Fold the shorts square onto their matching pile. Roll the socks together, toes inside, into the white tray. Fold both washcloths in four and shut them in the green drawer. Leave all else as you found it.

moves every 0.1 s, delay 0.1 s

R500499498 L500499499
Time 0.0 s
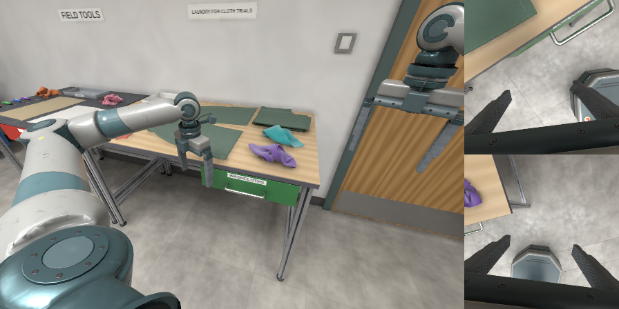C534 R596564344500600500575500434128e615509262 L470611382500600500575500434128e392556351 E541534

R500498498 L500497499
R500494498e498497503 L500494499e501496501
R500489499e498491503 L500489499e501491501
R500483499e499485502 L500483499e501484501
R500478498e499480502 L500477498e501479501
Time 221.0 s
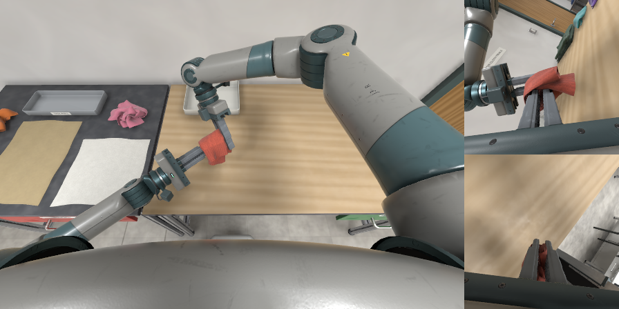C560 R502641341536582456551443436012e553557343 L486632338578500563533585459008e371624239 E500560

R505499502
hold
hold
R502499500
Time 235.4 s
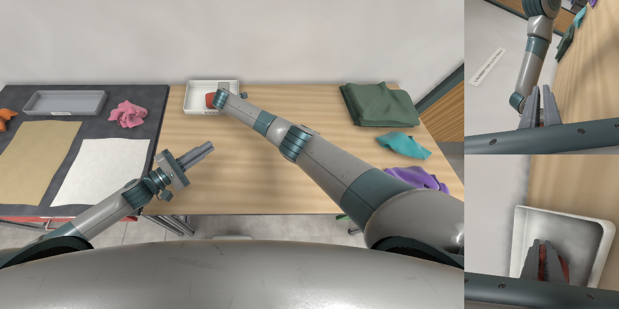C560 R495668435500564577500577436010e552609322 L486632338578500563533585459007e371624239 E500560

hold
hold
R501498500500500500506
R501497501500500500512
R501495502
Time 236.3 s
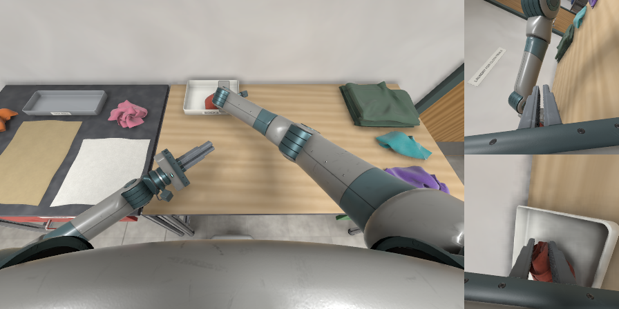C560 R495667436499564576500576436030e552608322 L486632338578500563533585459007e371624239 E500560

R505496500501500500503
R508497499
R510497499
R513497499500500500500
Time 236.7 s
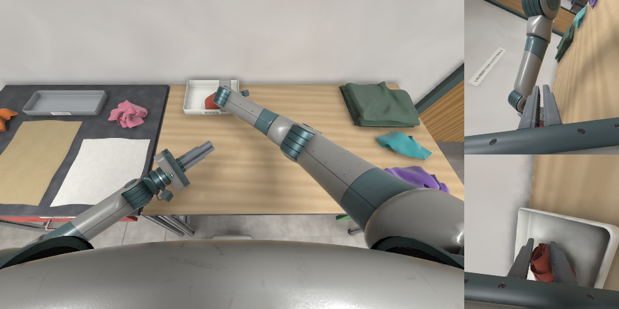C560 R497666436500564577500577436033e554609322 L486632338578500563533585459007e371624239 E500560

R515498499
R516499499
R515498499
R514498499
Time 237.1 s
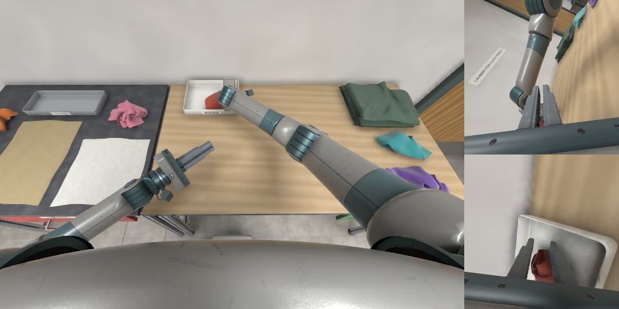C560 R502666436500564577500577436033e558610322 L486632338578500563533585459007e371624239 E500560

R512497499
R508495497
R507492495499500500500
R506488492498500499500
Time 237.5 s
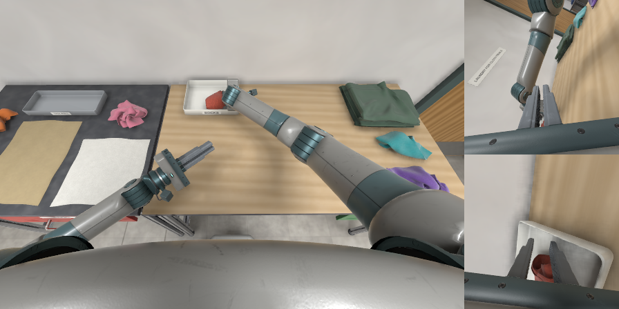C560 R505664436500565576500576435033e562610322 L486632338578500563533585459007e371624239 E500560

R505484489497499499500e513495504
R504480485496499499500e514494504
R504478483495499499500e515493504
R504477481494499499500e514494504
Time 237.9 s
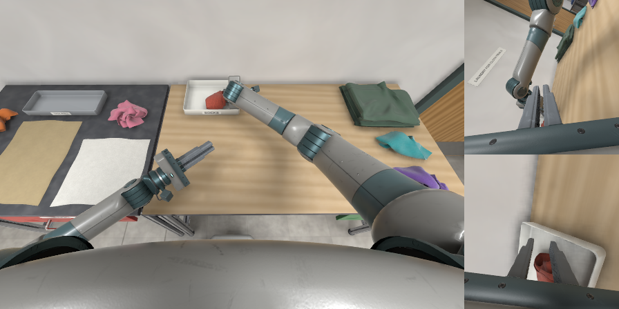C560 R506659432500567574501574433033e567609322 L486632338578500563533585459007e371624239 E500560

R504476480494499499500e513493504
R505477479494499499500e512493504
R505478479493499499503e511492505
R507480479492498498500
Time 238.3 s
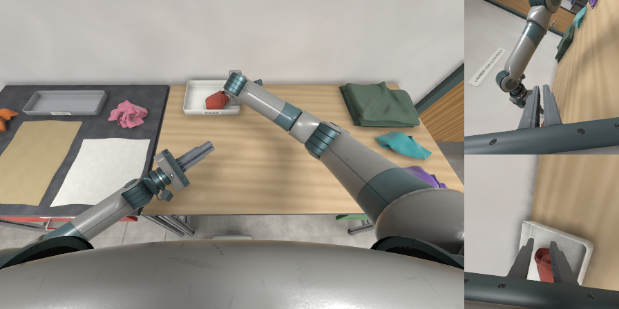C560 R507651425500573569503569428035e572607323 L486632338578500563533585459007e371624238 E500560

R508481478491497498500
R509482476490496497500
R511482474488495496503
R513482472486494495500
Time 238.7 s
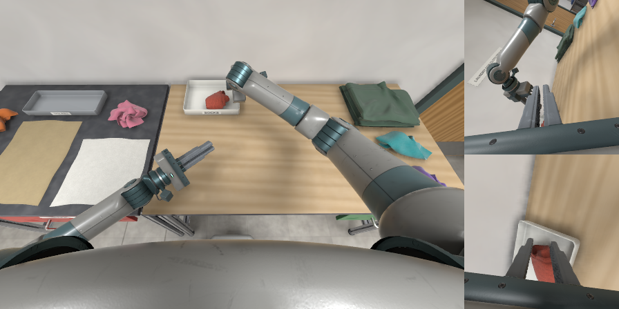C560 R510645417499580560509560421039e577604325 L486632338578500563533585459007e370624239 E500560

R514481471485493495500
R514483471485493495500e512482509
R514484472486493496505
R513486475487493496500
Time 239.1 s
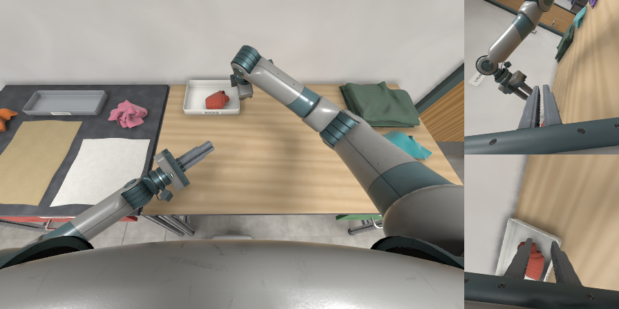C560 R514639408500589546518545413044e581599327 L486631338578500563533585459007e370624239 E500560

R511488478489494497500
R509490483491495498500
R506493488493497499500
R504496493496498499500
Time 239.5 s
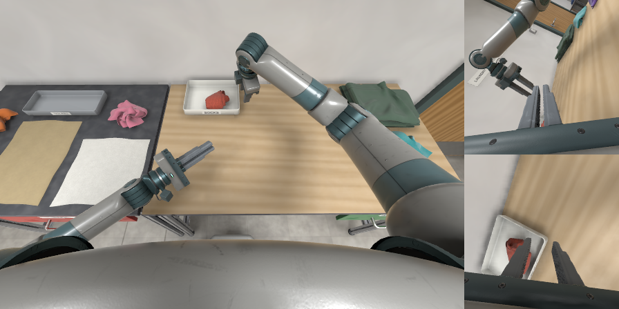C560 R517636402499593536525535410044e583596329 L486631338578500563533585459007e370624239 E500560

hold
hold
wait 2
L502498499501500500500
L504494499504502501500
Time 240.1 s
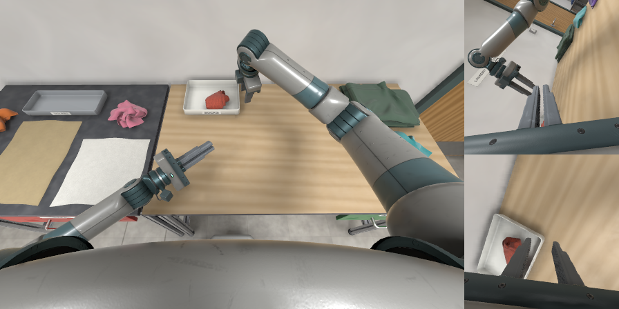C560 R517636401500594534526533409044e583595329 L486631338578500563533585459007e370624239 E500560

L507489498510504503500
L510483497516506506500
L514478495522508509500
L517473492528510511500
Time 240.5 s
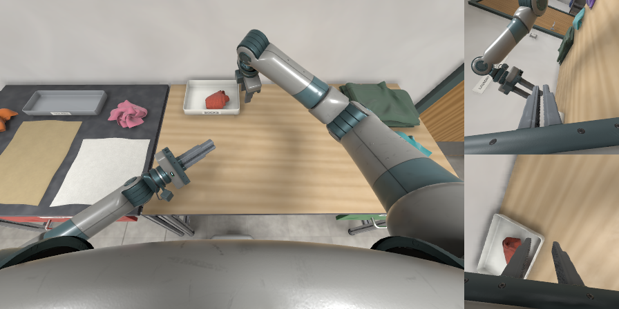C560 R517636401500594534526533409044e583595329 L488628337581496559527591469007e370623242 E500560

L520470489534513513500
L522469484540515514500
L523472479545517516500
L523476474550519517500
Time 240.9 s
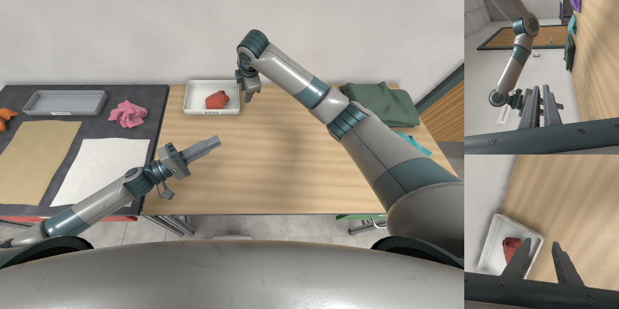C560 R517636401500594534526533409044e583595329 L496617333591487539508599513007e369621251 E500560

L521483470554521519500
L517491468557523520500
L511502467559524520500
L504512469561526521500e498480542
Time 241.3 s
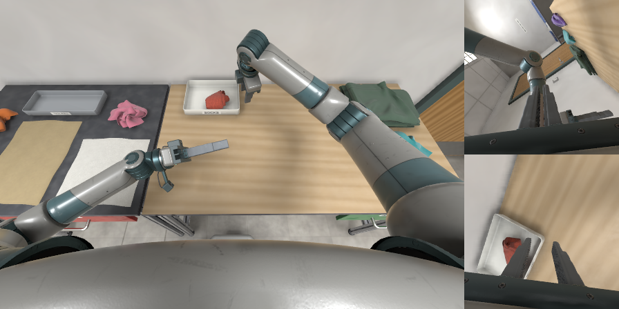C560 R517636401500594534526533409044e583595329 L501613324599492512499577564007e369617264 E500560

L496523473561529522500e497476544
L487531480561531522500e496472545
L476538489560533523500
L465542500557534524500
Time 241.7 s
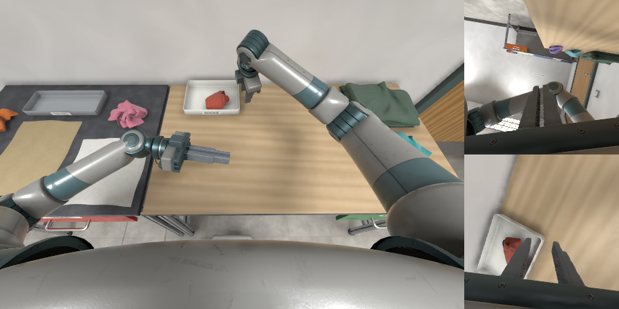C560 R517636401500594534526533409044e583595329 L499621315596519481516516597007e367609277 E500560

L455542510554535525500
L446539520550535526500
L439533530545535527500
L433526537540533528500
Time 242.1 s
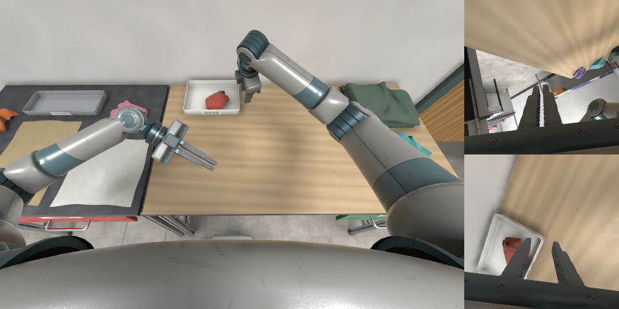C560 R517636401500594534526533409044e583595329 L484635319574560472555467577007e366599288 E500560

L431517541535532528500
L430508543530529528500
L433500542525526527500
L436494540521523526500
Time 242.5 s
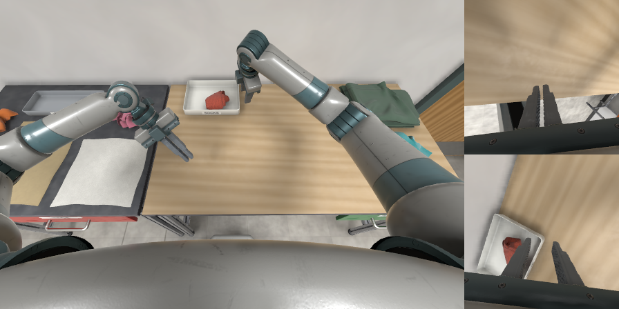C560 R517636401500594534526533409044e584595328 L460641333541589481588467535007e364588296 E500560

L442489536517520524500
L449486531514516521500
L458484525510513518500
L467486519508510515500
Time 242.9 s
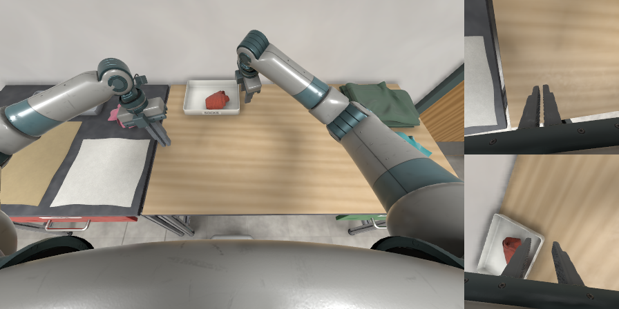C560 R517636401500594534526533409044e584595328 L440638346513599494599488509007e363580300 E500560

L477488514505507511500
L486492508503504507500
hold
hold
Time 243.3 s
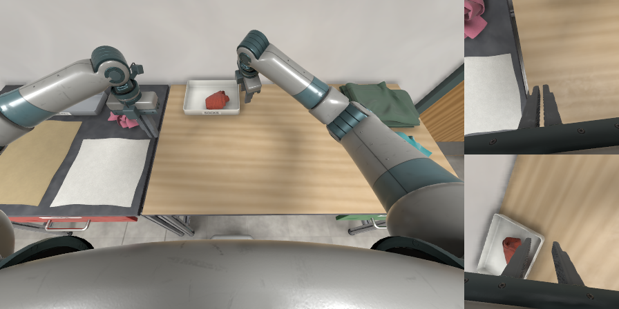C560 R517636401500594534526533409044e584595328 L432634351500600499600500500007e363577302 E500560

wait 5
L501498499
hold
hold
hold
R504499498500499500500 L501499499500500500540
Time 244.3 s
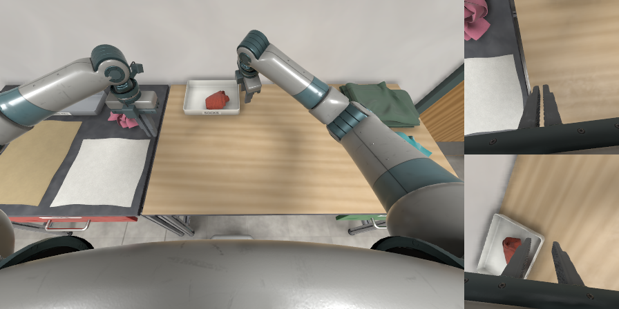C560 R517636401500594534526533409044e584595328 L432634351500600500600500500007e364576302 E500560

R507498496499498499500 L501499499500500500540
R513498493499496499500 L501499499500500500540
R519498490498493498500 L501499499501500500516
R527499487497491497500
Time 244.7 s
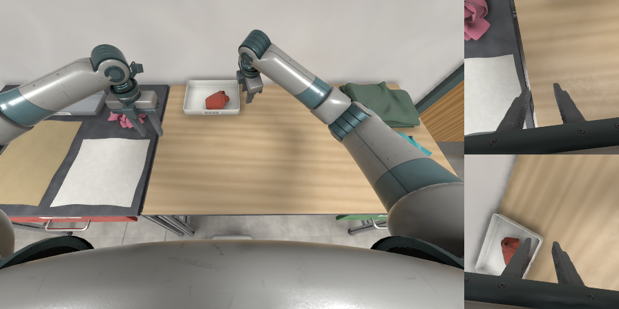C560 R520636399500594534529532410044e587595328 L432634351500600500600500500056e364577302 E500560

R532499484497488496500
R538498481496486495500
R542498479496484495500e540492489 L501499499500500500496
R547498477495483495500e544490487
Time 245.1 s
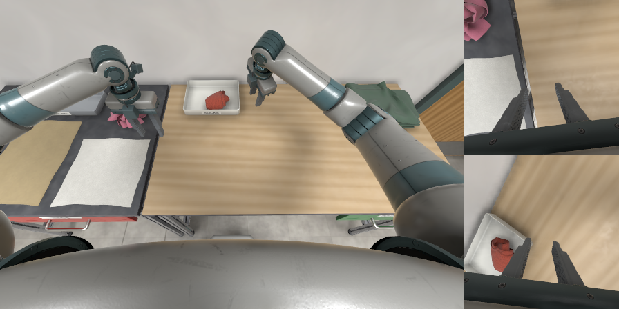C560 R531635394500595530544527414044e599594324 L432634351500600500600500500056e363576302 E500560

R551498475494482495500 L501499499500500500496
R554498473494480495500
R556498472494479495500
R558498471494478495500
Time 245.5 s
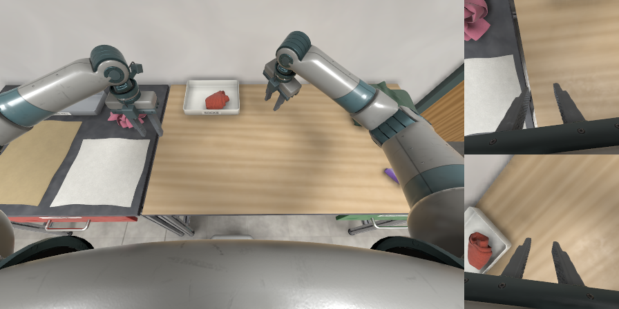C560 R548635386500597524563519425044e615591318 L432634351501600500600499500049e363577302 E500560

R559498471493478495500 L501498498500500501496
R559498471493478495500
R559498471493477496500
R558498471493477496500e542480470
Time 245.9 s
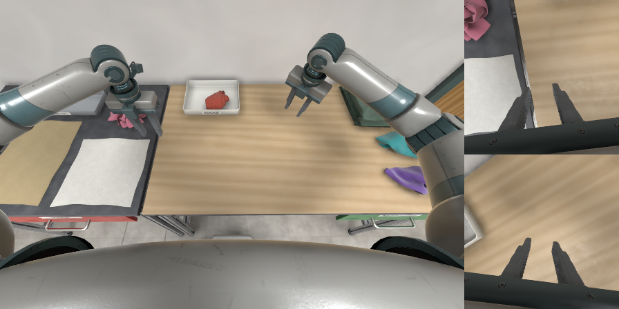C560 R567635376500599517582510443044e631586307 L432634351500600500600500500045e363576302 E500560

R557497471493478497500
R555497472494479497500
R553497474494480498500
R550498475494480498500
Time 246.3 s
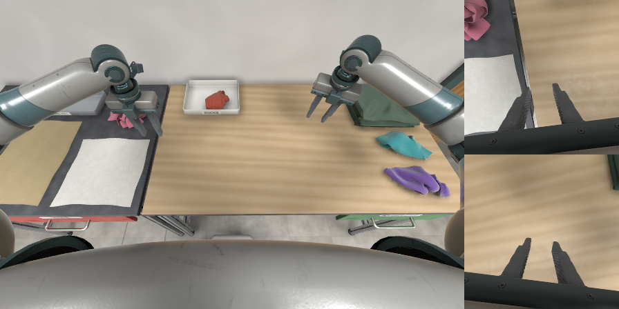C560 R587634367500599510594504466044e645579296 L432634351500600500600500500045e363576302 E500560

R547498476495482499500
R542499478495484499500
R538498481496485499500
R532498484496487499500
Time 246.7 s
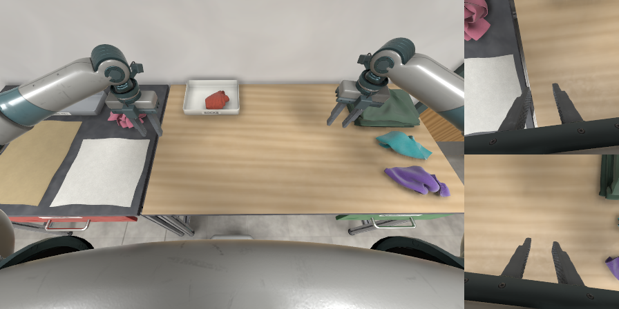C560 R602634359499600504599501487044e652574286 L432634351500600500600500500045e363576302 E500560

R526498486497490499500
R519499490498493500500
R513499493499495500500
hold
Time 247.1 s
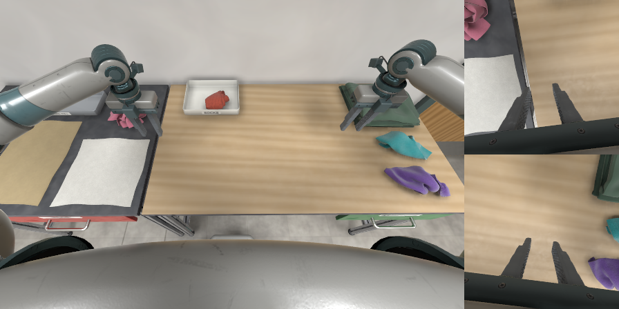C560 R611634355499600501600501498044e656571282 L432634351500600500600500500045e363577302 E500560

R503499497
hold
hold
hold
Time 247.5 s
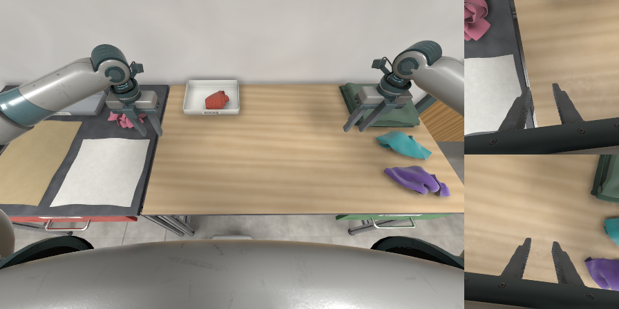C560 R612634354500600500600500500044e656571281 L432634351500600500600500500045e363576302 E500560

hold
R499499499 L499500499
R498499499 L498500499
hold
hold
L499499499
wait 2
B500498500
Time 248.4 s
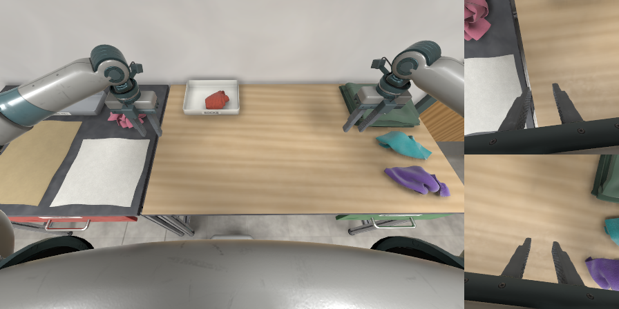C560 R612634355500600500600500500044e656571281 L432634351500600500600500500045e363576302 E500560

B500493500
R500499499 B501485500
L502499499500500500500 B502476500
B502468501
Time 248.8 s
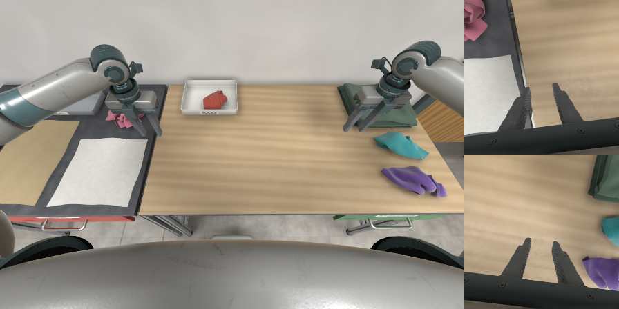C560 R612633355500600500600500500044e658571282 L432634351500600500600500500045e364576302 E500560

B502461501
B502455501
B502449501
B503444501
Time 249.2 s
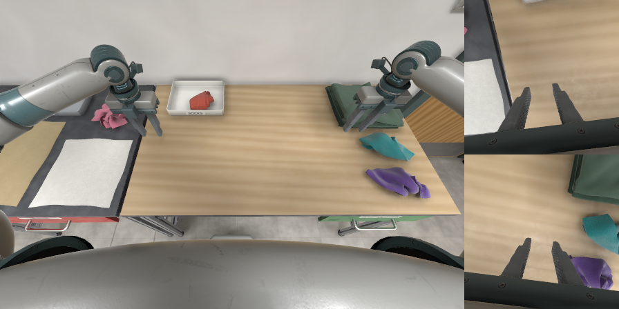C560 R612633354500600500600500500044e657571281 L432634351500600500600500500045e363576302 E500560

B503440501
B503436501
B503433501
B504431501
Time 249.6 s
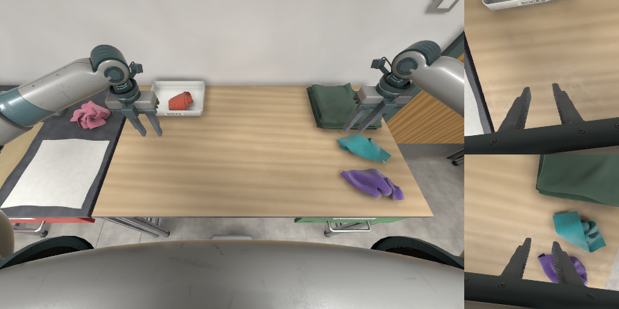C560 R612633355500600500600500500044e656571281 L432634351500600500600500500045e363576302 E500560

B504430500
B504430501
B503431501
L499499499 B503433501
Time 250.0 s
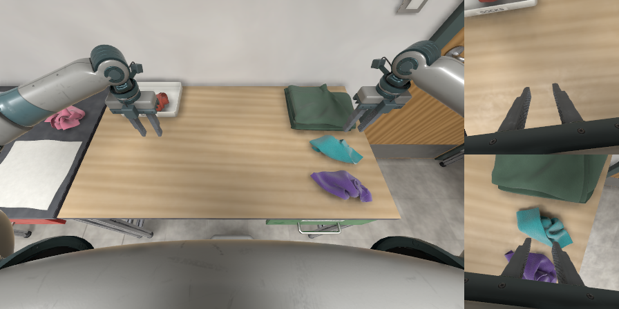C560 R612634354499600500600501500044e656571281 L431634351500600500600500500045e363576302 E500560

B503436501
B503440501
B503445500
B503450500
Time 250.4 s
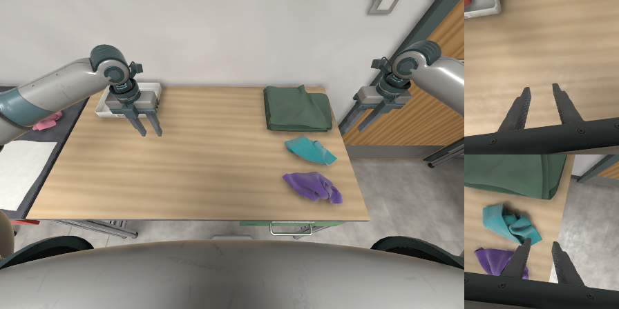C560 R612634355499600500600501500044e655571281 L431634351500600500600500500045e362576302 E500560

B503456501
B502462501
B501470501
B501478500
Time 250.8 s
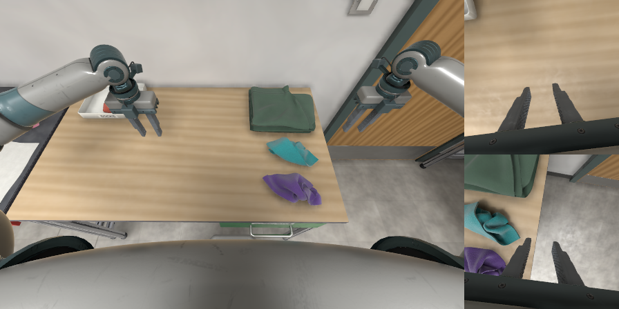C560 R611634354499600500600501500044e655571281 L431634351500600500600500500045e362576302 E500560

B501485500
hold
hold
hold
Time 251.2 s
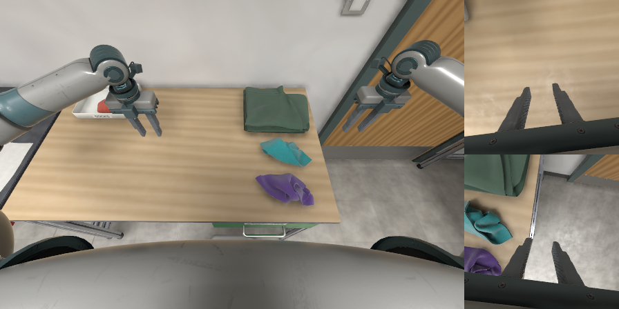C560 R611634355499600500600501500044e655571281 L431634351500600500600500500045e362576302 E500560

hold
hold
hold
hold
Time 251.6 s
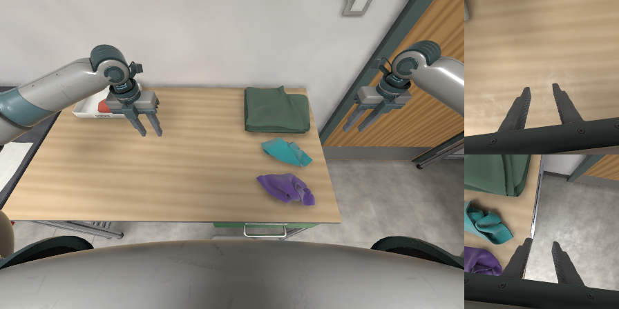C560 R612634355500600500600500500044e656571281 L432634351500600500600500500045e363576302 E500560

hold
hold
R498499498 L502500500
R497501498 L507500502500500500503
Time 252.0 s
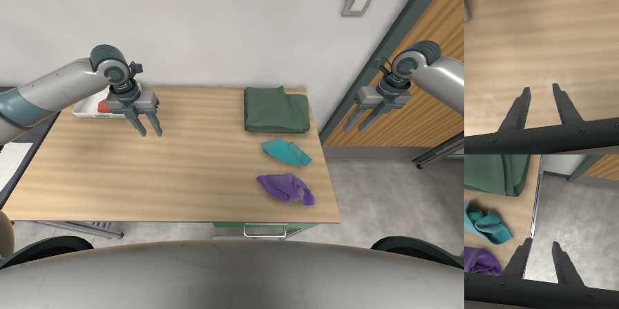C560 R612634354500600500600500500044e656571281 L432634351500600500600500500045e363577302 E500560

R494503497 L514500504
R491505496 L521501507500500500504
R487507495 L528502510
R485508494 L535502512500500500505
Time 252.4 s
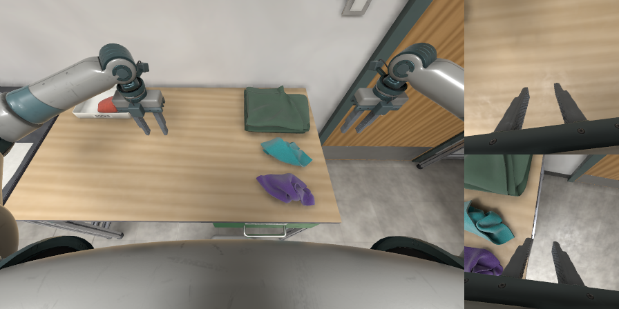C560 R609635354500600500600500500044e655572282 L438635354500600500600500500052e368578307 E500560

R482510493 L541503514
R480511492500500500497 L547504516500500500506
R479513492 L552504518
R477514492500501500500 L556504519501501500507
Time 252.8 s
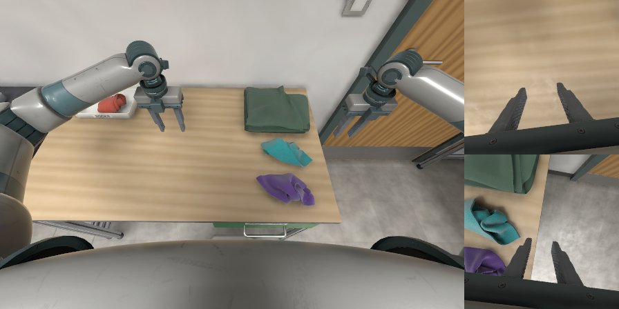C560 R602640351500600500600500500041e654575283 L456636360500600499600500500070e381582317 E500560

R477515491 L559505521
R476515491 L561506521501500500506
R476516491 L563507521
R476517491500500500497 L565507522501500499507e562501527
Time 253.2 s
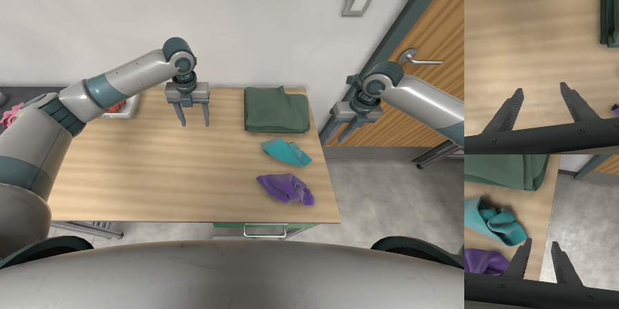C560 R595645349500600500600500499041e651580285 L474638366499600499600501500076e400585328 E500560

R477517491500500500497 L565507522
R478516491 L565507522501501499505
R480516492 L564508521
R481517492 L563508520501500499505
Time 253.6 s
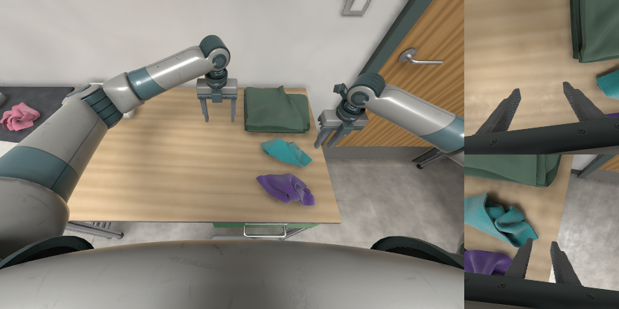C560 R588651346500600500600500499038e648584286 L497641374500600499600500499088e422584335 E500560

R484516493 L560508518
R486515494 L557509517501500500504
R489514495 L552509516
R491514496 L548509513
